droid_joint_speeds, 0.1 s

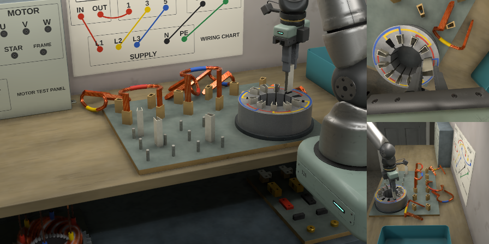R joints 68 23 -37 118 20 44 -57, -28 -426 966, 0 0 -100, -86 -51 0, 22. Torso joints 532. Base. Camera 739 982 1532, -28 -86 -42, -95 32 -2

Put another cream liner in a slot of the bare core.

[-0.07, 0.04, -0.03, 0.03, -0.05, -0.09, 0.08, 0.82, 0.000, 0.000, 0.000, 0.00]
